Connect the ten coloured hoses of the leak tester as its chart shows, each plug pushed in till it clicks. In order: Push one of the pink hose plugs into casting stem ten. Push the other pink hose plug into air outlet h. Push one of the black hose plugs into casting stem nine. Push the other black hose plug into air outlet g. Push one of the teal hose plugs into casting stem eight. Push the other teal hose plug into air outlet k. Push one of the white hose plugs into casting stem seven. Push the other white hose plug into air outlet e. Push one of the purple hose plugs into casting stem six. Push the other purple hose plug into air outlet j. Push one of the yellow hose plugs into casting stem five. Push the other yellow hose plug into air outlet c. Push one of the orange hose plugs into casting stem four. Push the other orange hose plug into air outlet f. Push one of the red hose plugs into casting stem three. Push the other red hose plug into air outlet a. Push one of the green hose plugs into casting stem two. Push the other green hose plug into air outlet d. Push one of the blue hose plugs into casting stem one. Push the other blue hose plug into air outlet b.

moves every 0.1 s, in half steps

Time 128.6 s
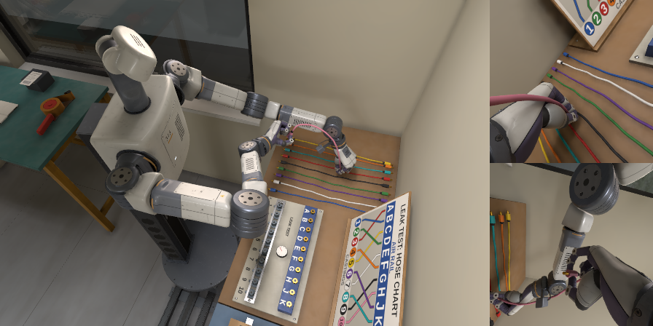C554 R529734449590540515493480598000t516537603i524558609m506546562r490544556l478542551e490683343 L580792445489599506428488568000t514458625i517449626m507456569r490460561l479460555e493729486

Lt501492498i501508497m500500497r500500497l500500498
Lr500499498
Lt501492498r500498499
Rt504511495i500487492 Lt502491497i502509497r500499500
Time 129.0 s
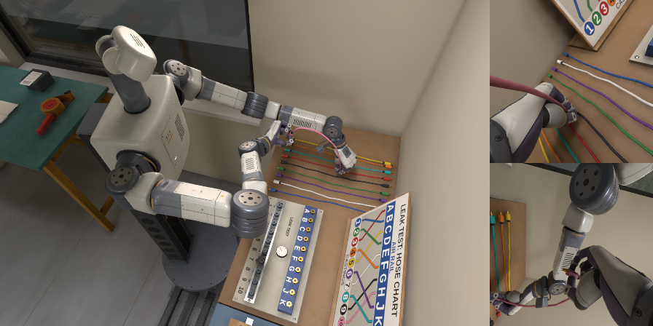C554 R529734449590540515493480598000t518537603i522558609m506546562r490544556l478542551e490683343 L580793445489599506428487568000t514458626i517448626m507456567r490459559l479460554e493729486

Lt502490497i502510497
Lt502489497i502511496l500499499
Ri494486490 Lm500499499r500499499
Li501511496m500499498r500499498
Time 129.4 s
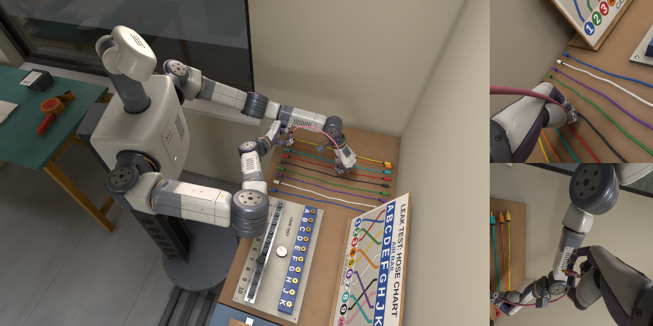C554 R529734449590540515493480598000t518537603i526557609m506546562r490544556l478542551e490683343 L580793445489599506428488568000t514460626i517450625m507456567r490459559l478459553e493729486

Ll500500499
Ri500487492 Lt502485496i502511496m500500498
Ri502488493 Lr499499499l500499499
Lt502484495
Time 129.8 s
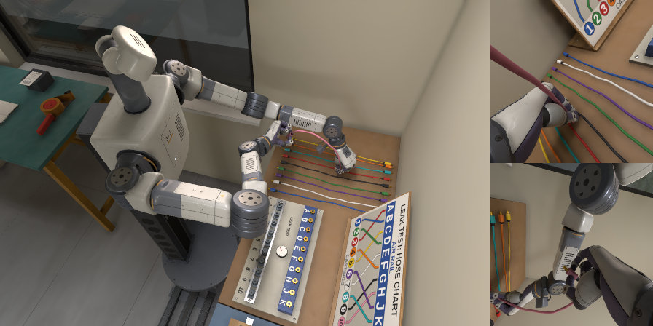C554 R529734449590540515493480598001t521536603i520558609m506546562r490544556l478542551e490683343 L580793445489599506428488568000t514460626i517450625m507455564r490458557l478459552e493729486

Lm500500499r500499499
Ri498486491 Ll501500499
Lr500500499
Ll500500499
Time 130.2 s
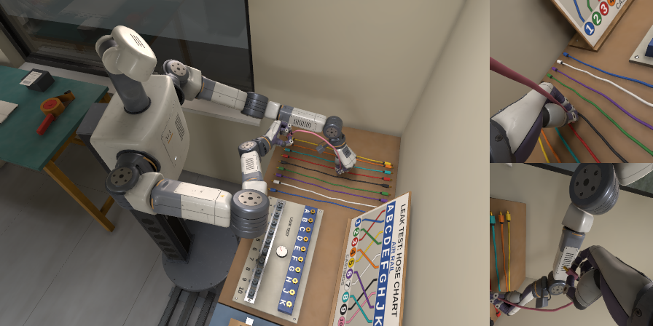C554 R529734449590540515493480598001t520537603i519559609m506546562r490544556l478542551e490683343 L580793445489599506428488568000t514459626i518450625m507455563r490457556l478458551e493729486

Ri501487492
hold
hold
Rt500511495i503488492
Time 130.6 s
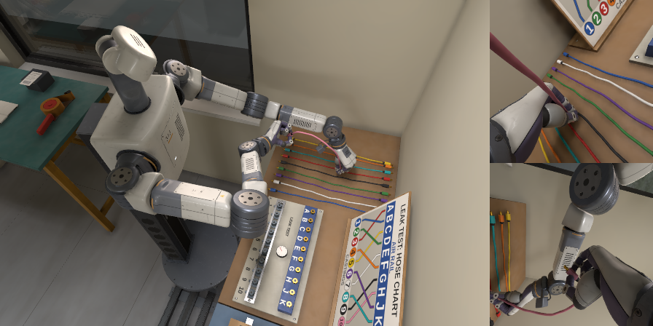C554 R529734449590540515493480598001t521537603i518558609m506546562r490544556l478542551e490683343 L580793445489599506428487568000t514459626i518450625m507455563r490457556l478458551e493729486

L500500500497500497500
L501496498488498489500
L504494498479496481500
L503492500473494476500i501512495e463536545
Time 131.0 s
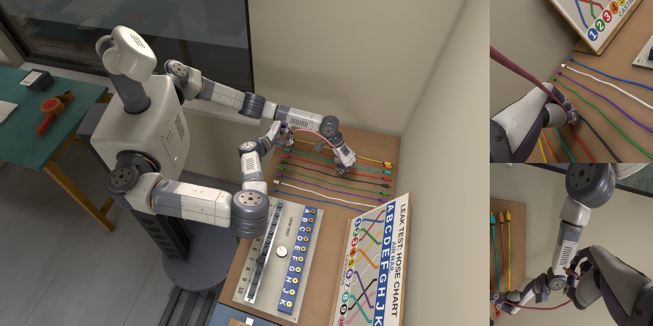C554 R529734449590540515493480598000t520537603i522559609m506546562r490544556l478542551e490683343 L581792444497600497426500567000t514459626i518450625m507455563r490457556l478458551e490733490

L504494498470494474500
L503500500470494474500
L504506498470494476500
Rt500510495i499487491 L504510498473494479500
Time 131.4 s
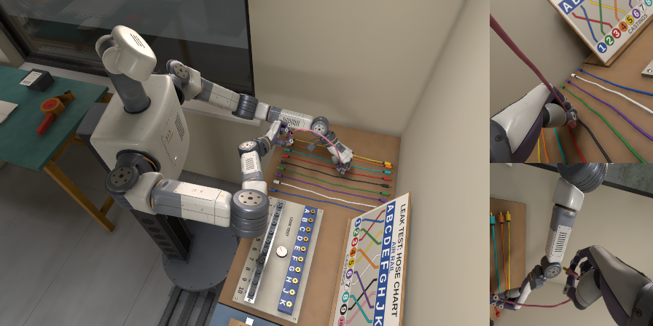C554 R529734449590540515493480598000t519537603i521559609m506546562r490544556l478542551e490683343 L582791443514597478426525562000t513458626i517449626m507455563r490457556l478458551e483740495

L505512497476494479500
L503512497480496483500
L503508500486498488500
L502504501492498493500
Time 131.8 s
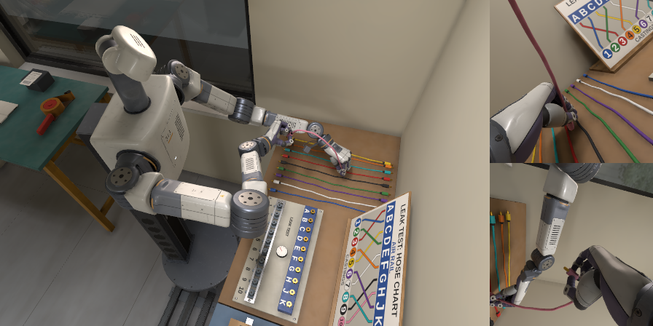C554 R529734449590540515493480598001t519537603i518559609m506546562r490544556l478542551e490683343 L583793442525591467427540556000t513458626i517449626m507455563r490457556l478458551e478744495

hold
L498500499
hold
hold
hold
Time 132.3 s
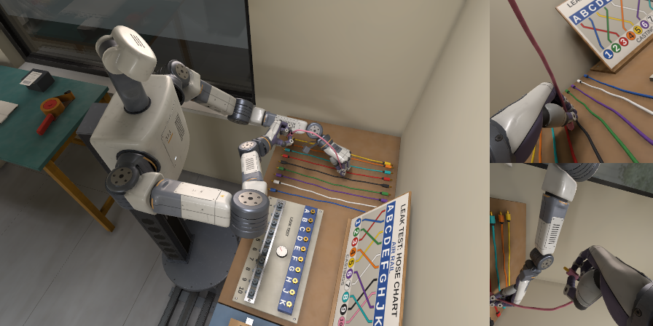C554 R529734449590540515493480598001t519537603i518559609m506546562r490544556l478542551e490683343 L583793442526591467427541555000t513458626i517449626m507455563r490457556l478458551e478745494

Lt502492498i501507498m500500502r500500501l501501501
Lt502506500i500494500m500500506r500501504l501503503
Lt502516499i499484500m500502508r500501506l501502507
Lt501517499i498483500m500501508r500501505l500501505
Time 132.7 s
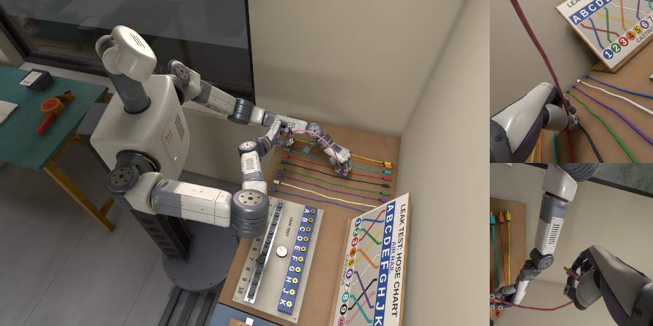C554 R529734449590540515493480598001t519537603i518559609m506546562r490544556l478542551e490683343 L583793442525591467427541556003t515466625i516439626m507457570r490458561l479461556e478745494

Rt500510496 Li499488500l500500503
Lr500500502l500500502
Lm499500501r500500502
Lr500500502
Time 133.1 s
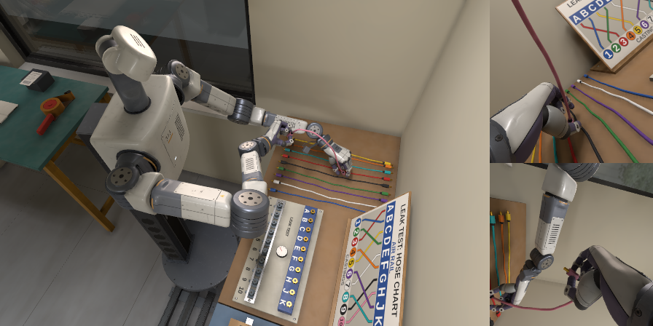C554 R529734449590540515493480598001t518537603i518559609m506546562r490544556l478542551e490683343 L583793442525591467427541556016t515475625i516432626m506457574r490459564l478461558e478745494

Ll501500501
Lr500501501
Lr500501501
hold
Lr500501501
Lr500500501
hold
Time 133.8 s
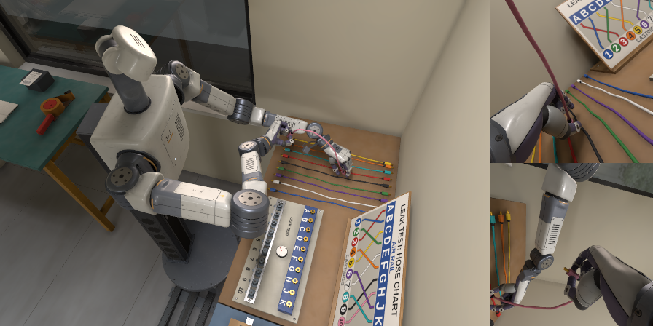C554 R529734449590540515493480598001t518537603i518559609m506546562r490544556l478542551e490683343 L583793442525591467427541556016t515476625i516432626m506457574r490460566l479461559e478745494

L500500500503500503500
Rt500510496 L502500501507500504500
L503498505513498506500
L505498507516496509500
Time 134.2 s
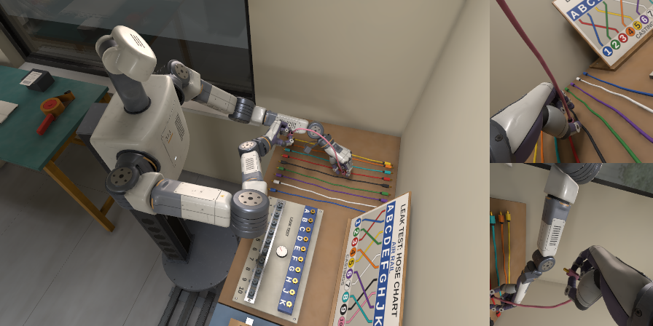C554 R529734449590540515493480598001t516537603i518559609m506546562r490544556l478542551e490683343 L583793443523593472426535557016t515476625i516432626m506457574r490460566l479461559e479744495

L503498508518494510500
L505498507516496509500
L503500505515496508500
L502498504513498506500
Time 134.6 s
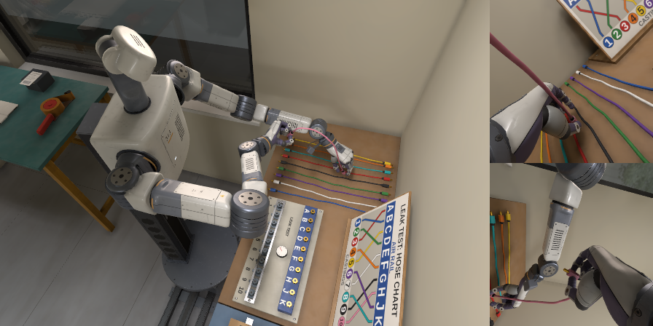C554 R529734449590540515493480598000t516537603i518559609m506546562r490544556l478542551e490683343 L584793445518597483422524558016t515476625i516432626m506457574r490460566l479461559e481741495

L502498504513498506500
L502498504512498505500
L503500503509498505500
L502500501506498502500
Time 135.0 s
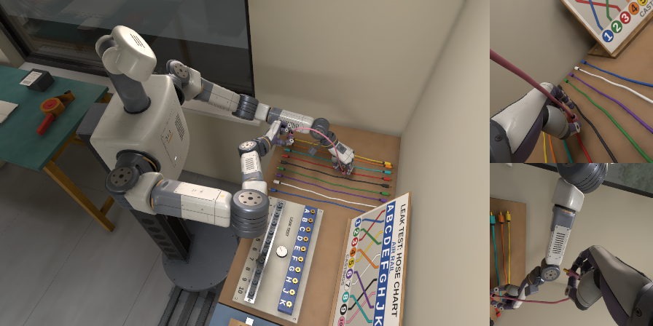C554 R529734449590540515493480598000t516537603i518559609m506546562r490544556l478542551e490683343 L584793445515598490421518559016t515476625i516432626m506457574r490460566l479461559e483740495

L502500501503498503500
hold
L500500500502500501500
hold
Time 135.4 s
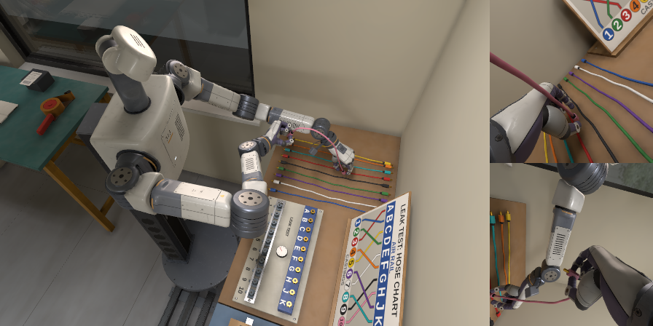C554 R529734449590540515493480598000t516537603i518559609m506546562r490544556l478542551e490683343 L584793446514599492420516558016t515476625i516432626m506457574r490460566l479461559e484739494

hold
hold
L499500507489502498500
Rt501510496i503487492 L498498511480504498500
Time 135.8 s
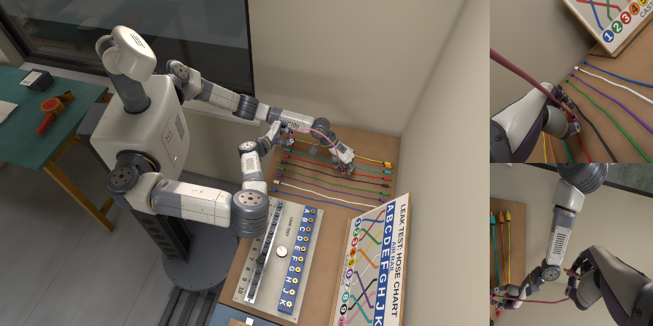C554 R529734449590540515493480598000t516537603i519559609m506546562r490544556l478542551e490683343 L584793446514598487421519558016t515476625i516432626m506457574r490460566l479461559e483739495

L498500514483504498500
hold
Ri496490494
hold
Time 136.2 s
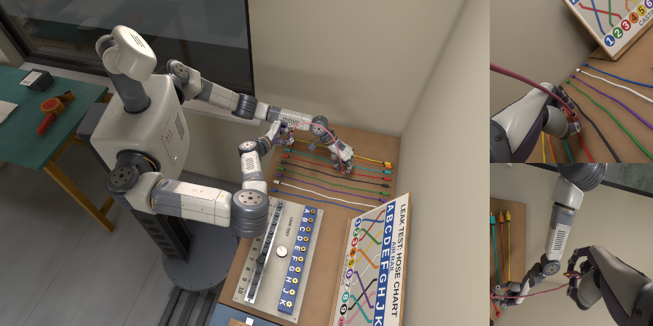C554 R529734449590540515493480598000t513538603i523558609m506546562r490544556l478542551e490683343 L584793447514597482422522558016t515476625i516432626m506457574r490460566l479461559e482740496

hold
Rt504509495i500488492
hold
hold
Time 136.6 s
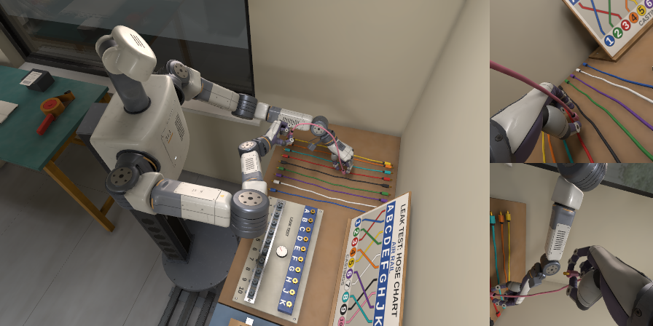C554 R529734449590540515493480598000t514538603i525557609m506546562r490544556l478542551e490683343 L584793447514597482422522558016t515476625i516432626m506457574r490460566l479461559e482740496

hold
hold
hold
L503498503
Rt505509496i495489493 L506496505
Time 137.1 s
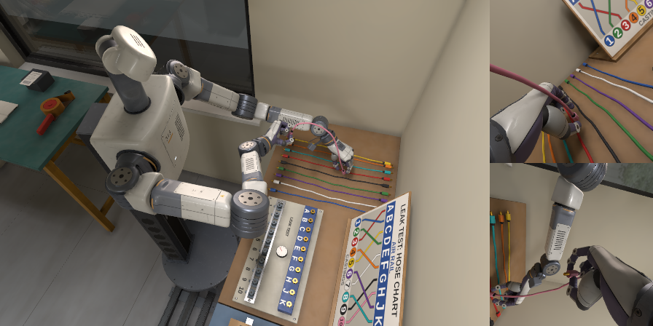C554 R529734449590540515493480598000t514538603i526557609m506546562r490544556l478542551e490683343 L584793447514597482422522558016t515476625i516432626m506457574r490460566l479461559e482740496

hold
hold
hold
hold
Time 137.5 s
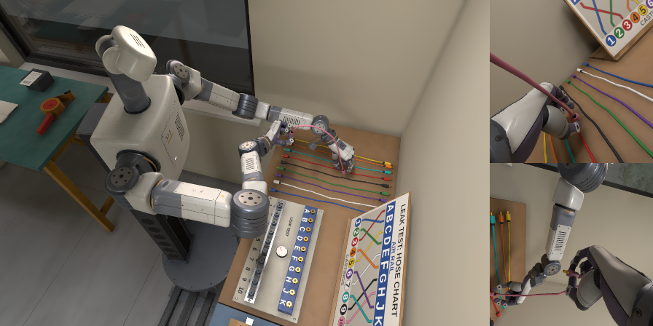C554 R529734449590540515493480598000t515537603i521558609m506546562r490544556l478542551e490683343 L585792448514597482422522558016t515476625i516432626m506457574r490460566l479461559e483739496

hold
Lt500496500i499503500
Lt500494500i499506500
Lt500494500i500506500
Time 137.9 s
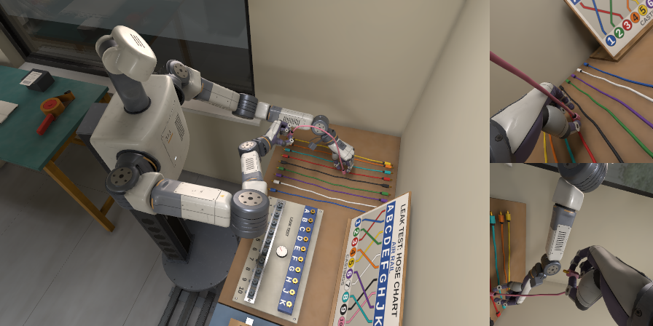C554 R529734449590540515493480598000t516537603i521558609m506546562r490544556l478542551e490683343 L584792448514597482422522558012t515473625i515434626m506457574r490460566l479461559e483740496

Lt500495500i501507500
Lt500495500i501507500
Lt500495500i501506500
Lt500495500i501507500
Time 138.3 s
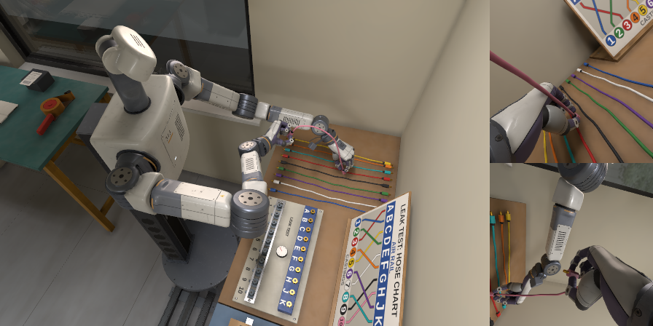C554 R529734449590540515493480598000t516537603i521558609m506546562r490544556l478542551e490683343 L584792448514597482422522558002t515466625i516442626m506457574r490460566l479461559e483740496

Lt500495500i501506500
Lt500494499i500502499
Rt505510496 Lt500498499i500504499
Lt500492498i501510497m500500499r500500498l500500499
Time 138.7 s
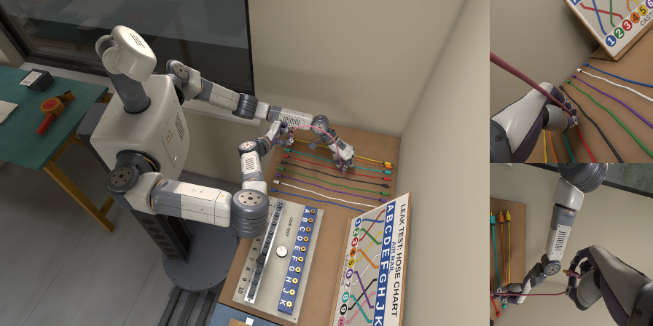C554 R529734449590540515493480598000t516537603i521558609m506546562r490544556l478542551e490683343 L584792448514597482422522558000t515464625i516446626m506457574r490460566l479461559e483739496

Lm501500497r500500497l500500497
Lt501491497i502509497
Lt501491497m500500497r500500497
Lt501491497i501509497m500500497r500500497l501499498
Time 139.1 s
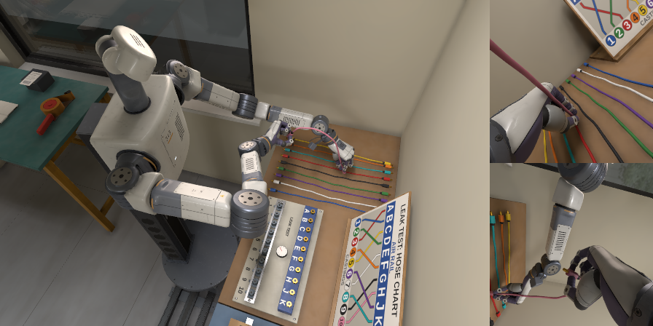C554 R529734449590540515493480598000t518537603i521558609m506546562r490544556l478542551e490683343 L584792448514597482422522558000t514464625i517448626m507457571r490460563l479461556e483740496

Lm500500497l501499498
Li501510497m500500497r500500497l500499498
Lt502490498m500500497l500500498
Lr500499498l500500498
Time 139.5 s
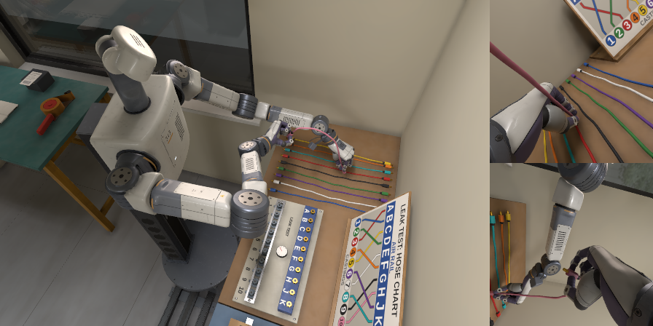C554 R529734449590540515493480598000t518537603i521558609m506546562r490544556l478542551e490683343 L584792448514597482422522558000t514464625i517449626m506457567r490460560l479460554e483740496

Lt502489497m500499498r500499498l500499498
Lt502488497i501510497m500499498
Li501506498r500499499
Lt502490497i501507497
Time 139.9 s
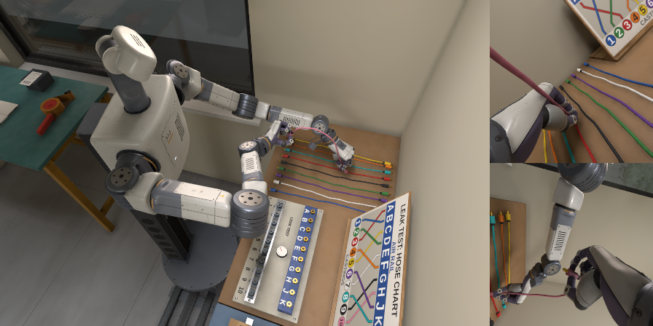C554 R529734449590540515493480598000t518537603i521558609m506546562r490544556l478542551e490683343 L584792448514597482422522558000t513461625i517452625m506456564r490459558l478459552e483740496

Lt503489497i502509497r500499499
Lm500499499l500500499
Lr499499499
Lt503488496r499499499
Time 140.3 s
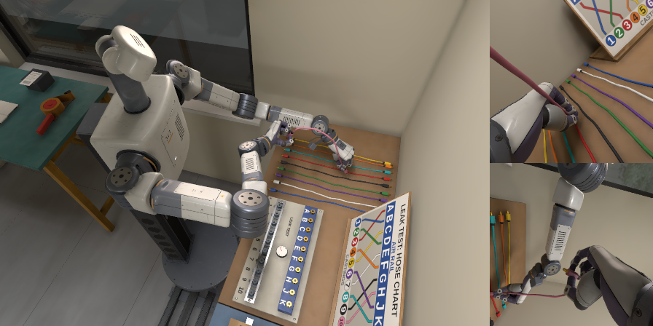C554 R529734449590540515493480598000t518537603i521558609m506546562r490544556l478542551e490683343 L584792448514597482422522558000t513461625i519453624m506455563r490457557l478459551e483740496

Lm500500499
hold
hold
R500500497 L500498500
R499506483497502500500 L500478500
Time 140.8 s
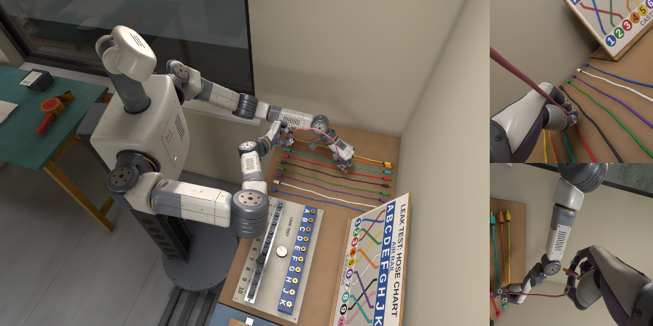C554 R529734449590540515493480598000t518537603i521558609m506546562r490544556l478542551e490683343 L584792448514597482422522558000t513461625i519453624m506455563r490457556l478459551e483740496

R498514466496504499500 L498452496
R498524445494504495500 L485432471499500504500
R498532429494504495500 L469428438496502510500t503491498i500506498m500500501
R496538414491506495500 L454434404495504514500t503492498i500505498m500501502r500501501l501500501
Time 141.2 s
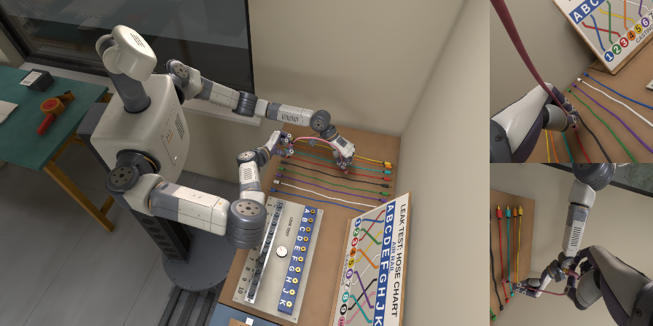C554 R529739437592538511495484599000t518537603i521558609m506546562r490544556l478542551e488684336 L581779440511597480422520559000t513461625i518453625m506455563r490457556l478459551e483739498

R495542403491508495500 L446442386495506517500t503490498i500506498m500501503r500501502l501500502
R496544398490508494500 L441456376494506519500t503490497i501508497
R498546397490508494500 L438466374496506520500t503489496i501509496m500500501r500499500
R496544398490508494500 L437478372494506522500t503488496i501510496m500499499r500499499l500500499
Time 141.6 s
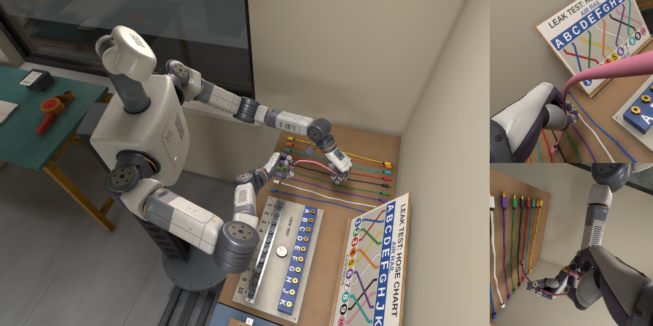C554 R528747417594535504500491600000t518537603i521558609m506546562r490544556l478542551e482687323 L568771416497597477422512561000t513460625i518452625m506456565r490458558l479459553e485739490

R495546400490508494500 L436482369493506520500m500499498r500499498
R497540407491506492500 L440484375494506519500e510496434
R497538415492506493500e447532440 L441486379495506517500l500500499
R498534424493506496500e445532444 L448486393495504517500m500500499r500500499
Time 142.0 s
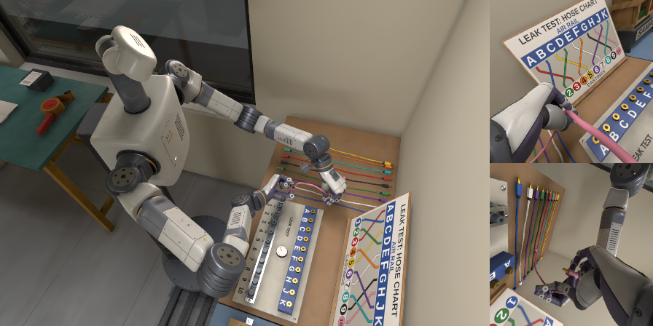C554 R528755399595530498504496600000t518537603i521558609m506546562r490544556l478542551e473691311 L556768391484595474423505564000t513460625i518452625m506455564r490457557l478459551e487739477

R497530431493506496500e447530451 L453488405495504514500
R498524442494504495500e451528459 L461490420497504513500
R498522451495504496500e457526467 L466494436496504510500
R500514470 L479494460
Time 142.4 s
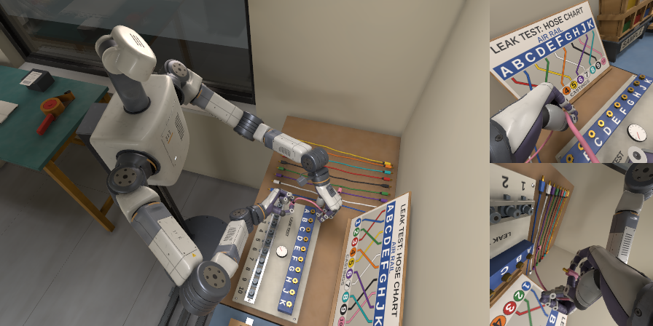C554 R527760388596528494507500600000t518537603i521558609m506546562r490544556l478542551e463697302 L548766376476593472424500565000t513460625i518452625m506455563r490457556l478459551e487737466

R501506487 L492498485499500502500
hold
hold
hold
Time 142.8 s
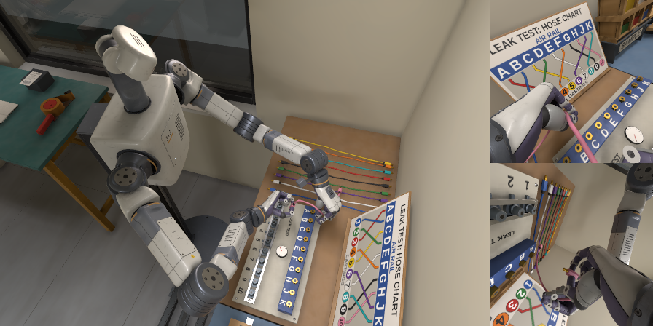C554 R527760387596528493507500600000t518537603i521558609m506546562r490544556l478542551e461697301 L548766375476593471424500565000t513460625i518452625m506455563r490457556l478459551e487737465

hold
hold
B500500498
L500500500 B500500488
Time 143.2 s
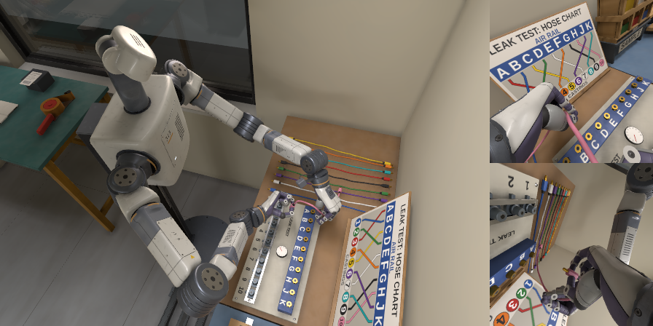C554 R527760387596528493507500600000t518537603i521558609m506546562r490544556l478542551e461697301 L548766375476593471425500566000t513460625i518452625m506455563r490457556l478459551e487737464

B500500471
B500500453
B500500440
B500500433
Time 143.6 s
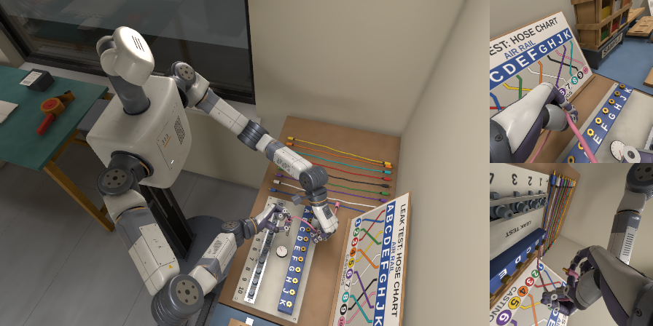C554 R521760369594528480521500598000t518537603i521558609m506546562r490544556l478542551e447697295 L540766354472593475434500575000t513460625i518452625m506455563r490457556l478459551e491737454

B500500432
B500500437
B500500449
B500500465
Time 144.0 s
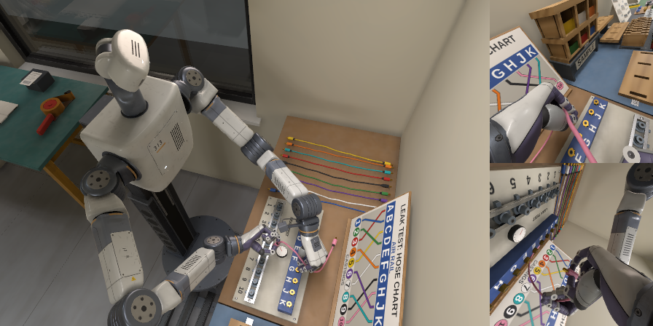C554 R510760349589528465537500593000t518537603i521558609m506546562r490544556l478542551e423697288 L526766332468593480448500585000t513460625i518452625m506455563r490457556l478459551e495737437

B500500484
hold
Rt501510495
hold
